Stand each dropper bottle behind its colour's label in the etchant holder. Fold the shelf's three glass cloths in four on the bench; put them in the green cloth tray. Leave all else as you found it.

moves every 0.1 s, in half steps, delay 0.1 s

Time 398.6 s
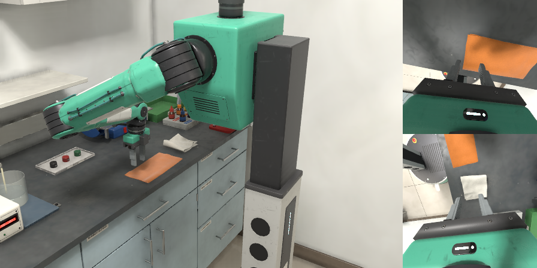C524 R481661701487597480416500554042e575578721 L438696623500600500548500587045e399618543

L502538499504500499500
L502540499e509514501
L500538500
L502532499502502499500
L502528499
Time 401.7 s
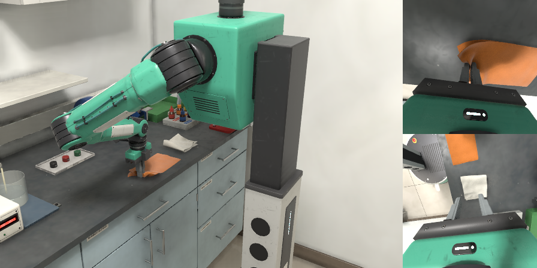C524 R481662701487597480416500554042e575578721 L440711626503600507549492587004e404627542

hold
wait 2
L503494501498500501490
L506486504496500501500
L508478510494500502500e500486528
L510472513494500502500
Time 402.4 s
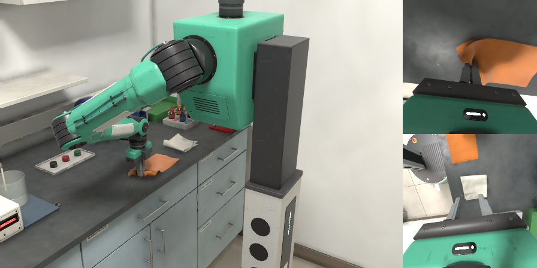C524 R480662701487597480416500554042e575578721 L440710627503600505549494587003e404626543

L510470515493500505500
L512472515493500505500
L513470516
L512468519
L513466523
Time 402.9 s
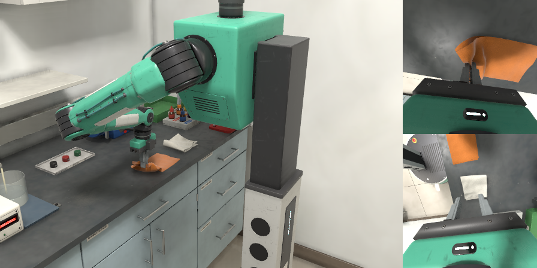C524 R481662701487597480416500554042e575578721 L443703632500600500550500587003e405623551

L516468524
L519472525
L519476527
L518480529e513490538
L519484531e516490539
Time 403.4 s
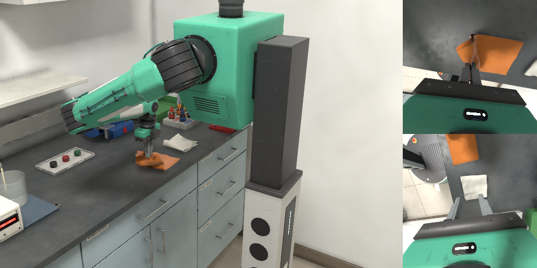C524 R481662701487597480416500554042e575578721 L447695639500600500550500587003e407621558

L516488524
L512492515
R500498496 L507496506
hold
hold
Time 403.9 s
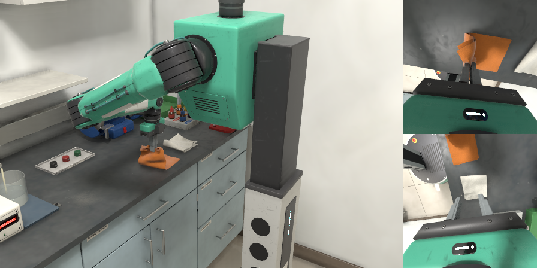C524 R480662701487597480416500554042e575578721 L451693646500600500550500587003e409619565

hold
L505496507
L510492515500498500500
L514488525
L517488532500498500500
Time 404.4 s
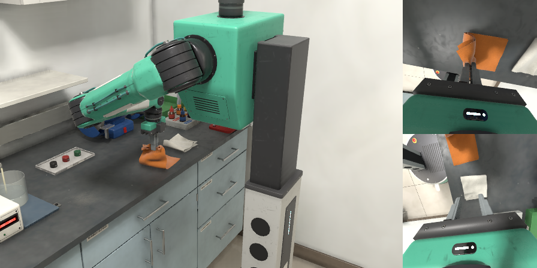C524 R480662701487597480416500554042e575578721 L452692648500600500549500587003e411619567

L518492534
L519498531501498502500
L518506529
L518514529
L518520529e530502531
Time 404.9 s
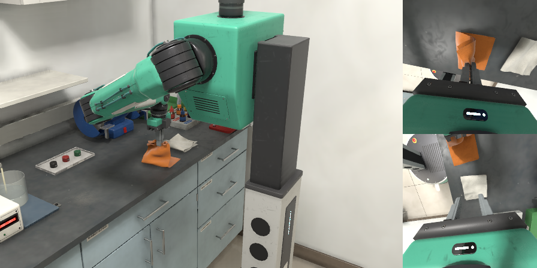C524 R480662701487597480416500554042e575578721 L457692658500600500548500588003e417619575

L517522528
L513522521
L510524515
L508526514
L506528510
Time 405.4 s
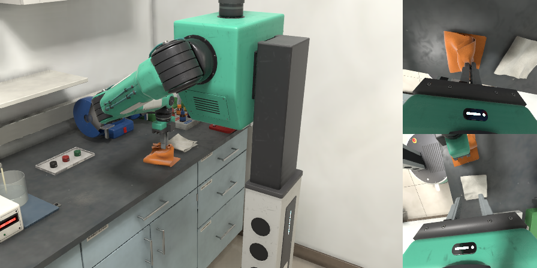C524 R480662701487597480416500554042e575578721 L461699665500600500548500588003e425621582

L508528510
L506528509
L504522505
L503512503
L503504501
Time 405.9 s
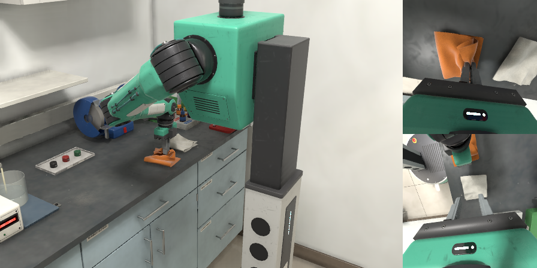C524 R480662701487597480416500554042e575578721 L462707668500600500548500588003e431625584

hold
hold
hold
L497490493
L495482487
L491474484
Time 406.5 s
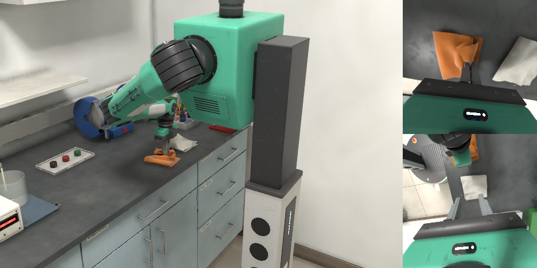C524 R480662701487597480416500554042e575578721 L462707668500600500548500588003e431625584

L490468480
L489466478e472482490
L490468476
L488470475
L486472471
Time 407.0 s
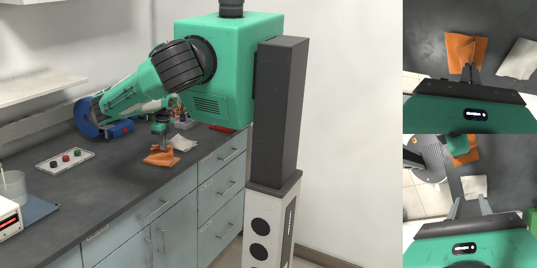C524 R480662701487597480416500554042e575578721 L459699663499600500548500588003e423622580

L484474465
L483478464
L482480464
L482482464
L482488464
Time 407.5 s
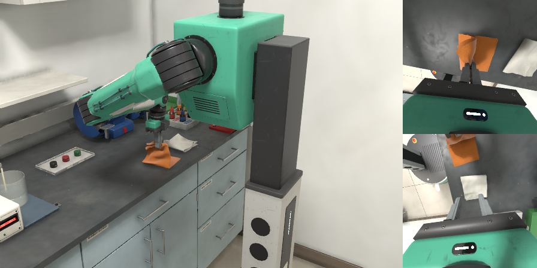C524 R480662701487597480416500554042e575578721 L455692654500600500548500588003e415620572

L482494464e477492475
L482498464
L482500464
L488502470
L492500480
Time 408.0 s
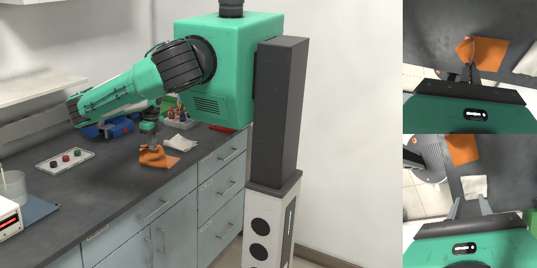C524 R480662701487597480416500554042e575578721 L450691645500600500548500588003e408618564

L496498489
hold
hold
hold
hold
L507502506
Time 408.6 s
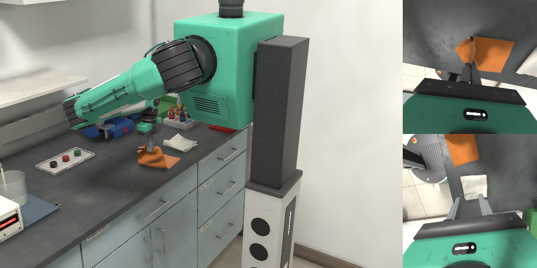C524 R480662701487597480416500554042e575578721 L448691643500600500548500588003e407619562

L513504516500498500500
L519506525
L521508531500498500500
L521510532500496500500
L521512532
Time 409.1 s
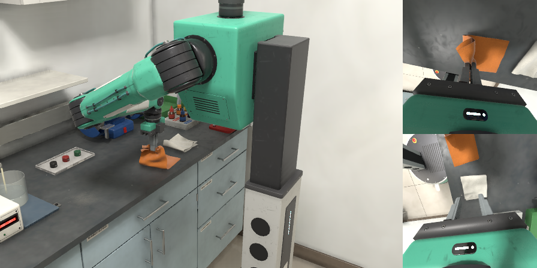C524 R480662701487597480416500554042e575578721 L452693648500600500547500589003e411620567

L520516529e528504532
L517520526e526504528
L514522525e527506526
L515524522
L512524519
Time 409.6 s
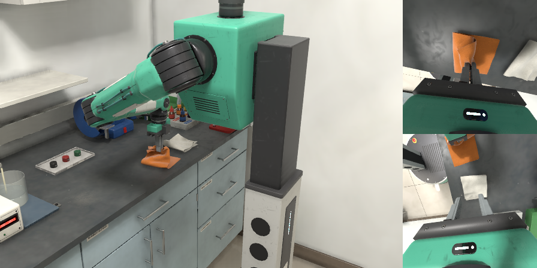C524 R480662701487597480416500554042e575578721 L457698657500600499545501589003e419622575

L510524515
L510524513
L508524510
L505520507
L504512505
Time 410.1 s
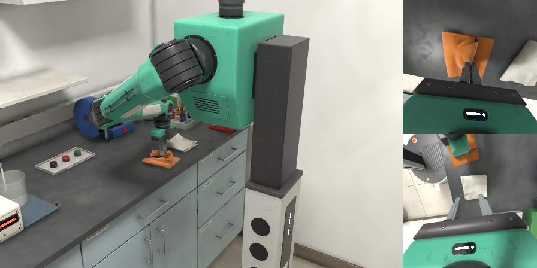C524 R480662701487597480416500554042e575578721 L459706662500600499545501589003e426625580

hold
hold
hold
hold
hold
L503500501500500500511
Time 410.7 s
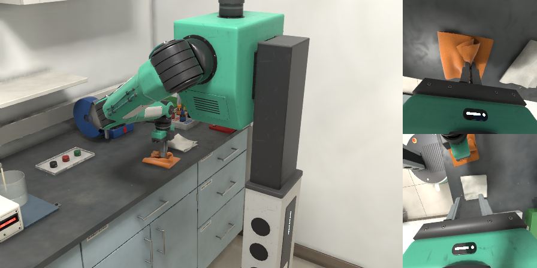C524 R480662701487597480416500554042e575578721 L460708663500600500545500589003e427626580

L505498507500500500524
L508498510
L508498510502500499513
L506498510
L506498510500500500514
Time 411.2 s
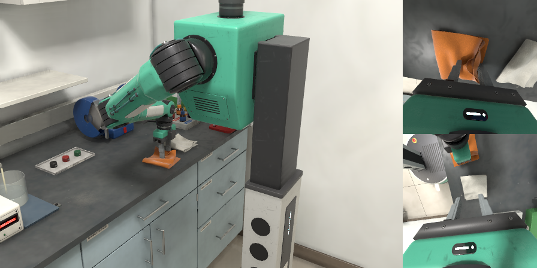C524 R481662701487597480416500554042e575578721 L461708666500600500545500589040e429626582

L509498512
L508496510
L504496505
hold
L501498497
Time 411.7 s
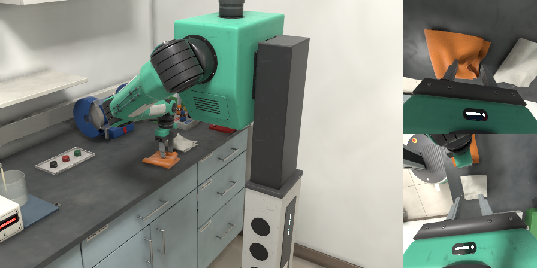C524 R480662701487597480416500554042e575578721 L463708669500600500545500589054e433626585

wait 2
L501490497
L501480497
L499470498
L500464496500500500496e487480505
L502462495
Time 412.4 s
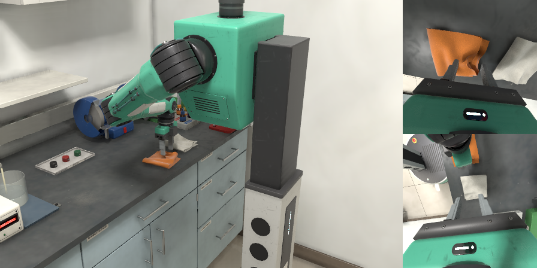C524 R480662701487597480416500554042e575578721 L463704669500600500545500589054e431625585

L509462496500500500489
L516462496
L517464495500500500486
L515470494
L511478496
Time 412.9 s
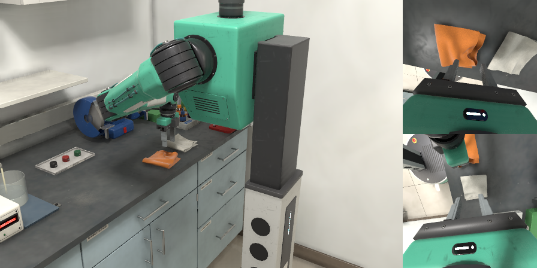C524 R480662701487597480416500554042e575578721 L465694668500600500545500589042e428620585

hold
hold
L501498497
hold
L501498497500500500494
L500504496
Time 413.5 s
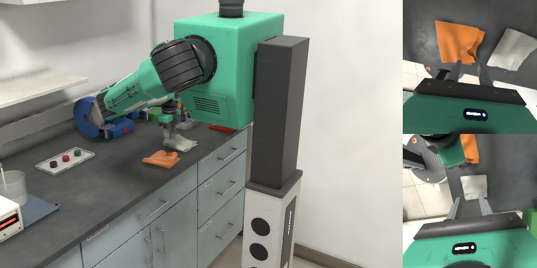C524 R480662701487597480416500554042e575578721 L467692668500600500545500589040e428620585

L499510496500500500490
L497516497
L499520496501500502490
L499522496
L499522496500500500493
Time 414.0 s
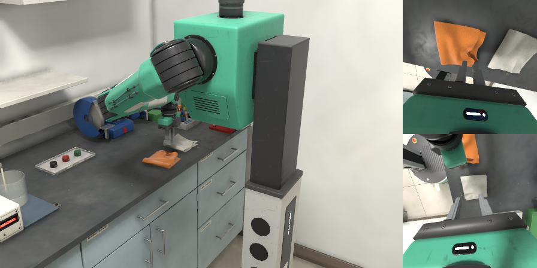C524 R480662701487597480416500554042e575578721 L466695668500600500545500589014e429621585

L496524495
L496524495502500499495
L500522494e505504502
L502520493
L503516497
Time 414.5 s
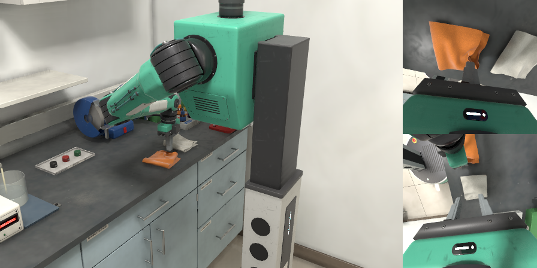C524 R480662701487597480416500554042e575578721 L466702667500600500545500589000e430624585

L504518494
L504518494
L504518494
L506514493
L507512491
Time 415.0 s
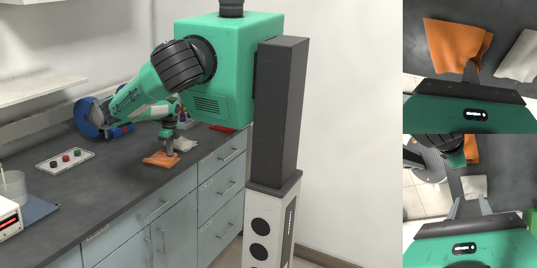C524 R480662701487597480416500554042e575578721 L467708666500600500545500589000e432626584

L507508491
L506504493
hold
hold
hold
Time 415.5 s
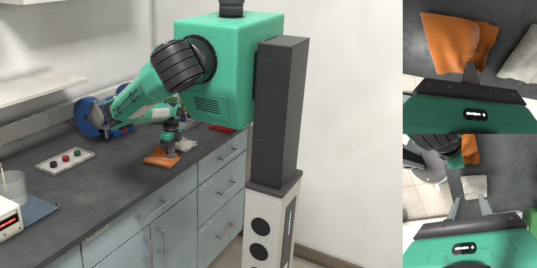C524 R480662701487597480416500554042e575578721 L468710665500600500545500589000e433628584

L502498495
L506498493
L511498489
L512498487
L512500487
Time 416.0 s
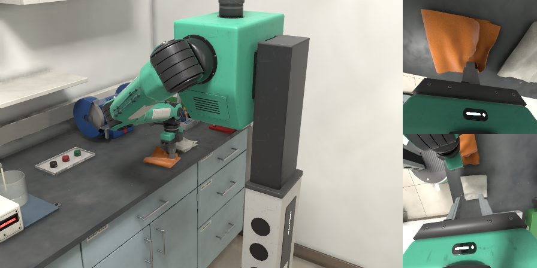C524 R480662701487597480416500554042e575578721 L469710664500600500545500589000e433628583

L513500489
L515498488
L515498488
L511498489
L505498491
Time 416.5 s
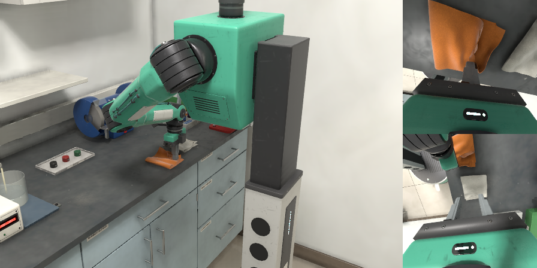C524 R480662701487597480416500554042e575578721 L473710662500600500545500589000e433629582

hold
L501498497
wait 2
L501492497
L501484497
L499478498
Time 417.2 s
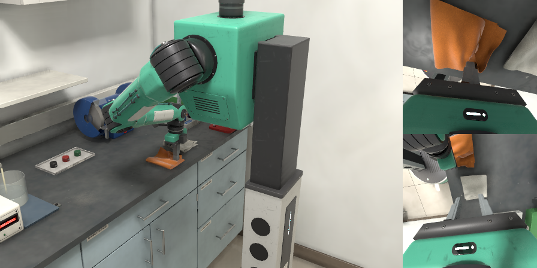C524 R480662701487597480416500554042e575578721 L473710661500600500545500589000e432629581

L497474497500500500510e490484506
L489464494
L477456492500500500512
L470450488
L465446488500500500512
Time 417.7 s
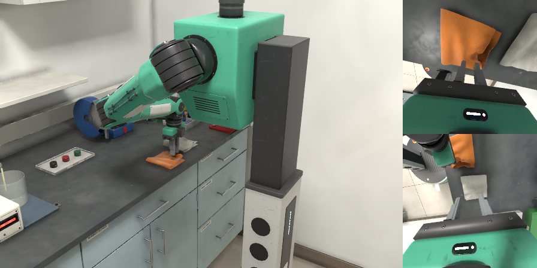C524 R480662701487597480416500554042e575578721 L471702660500600500545500589022e427625581

L463448487
L465450488498500501506
L475460491
L483470494500500500500e484480498
L490484496
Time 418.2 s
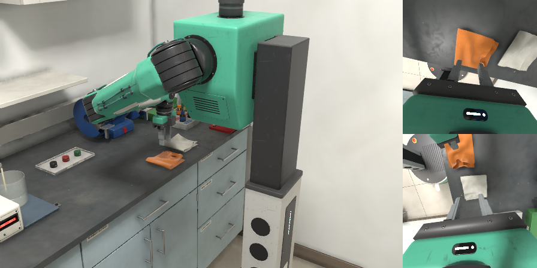C524 R480662701487597480416500554042e575578721 L461688658500600500545500589040e418619577

hold
hold
L487484488501500502500
L467468477501500504500
L448454467503500507500
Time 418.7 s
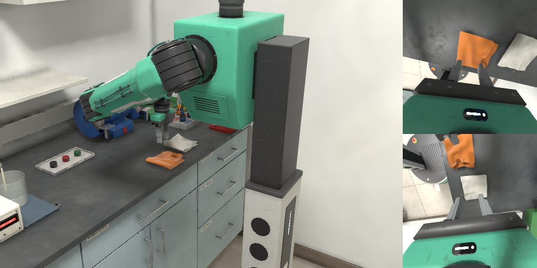C524 R481662701487597480416500554042e575578721 L459685657499600500545500589040e416617576

L439444460506500509500
L434438458506500509500e447458454
L434438458504500509500
L434438459504500509500
L434438459503500507500
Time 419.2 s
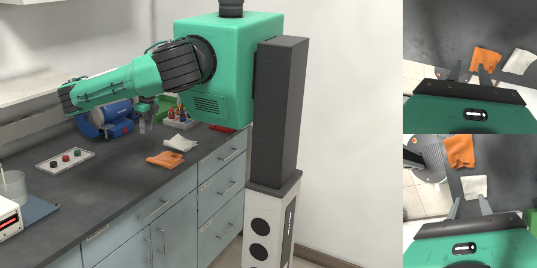C524 R480661701487597480416500554042e575578721 L442670646491600505545500589040e402607563

L432438458503500507500
L434438458504500509500
L434438458504500509500e466452447
L432438458504500509500
L433440460504500509500
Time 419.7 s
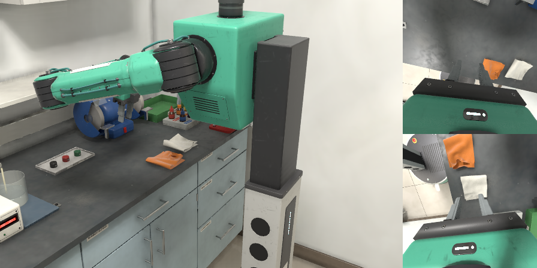C524 R480662701487597480416500554042e575578721 L423653635483598509546500589040e392596548

L433442460506500509500
L429444462506500509500
L426446460504498509500
L425450463504498509500
L421452465504500509500e490468444
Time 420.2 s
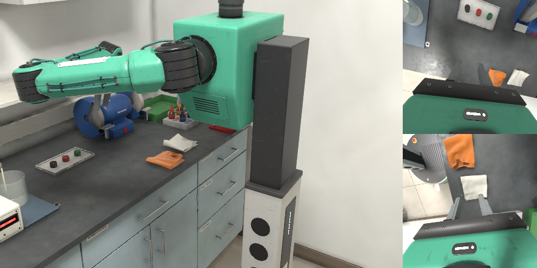C524 R480661701487597480416500554042e575578721 L404637625475596513545500589040e386586531

L419456465504500509500e493470445
L418458466506498509500e496476448
L416462467506498509500e499482453
L412462468504498511500e499480455
L413466470504498511500
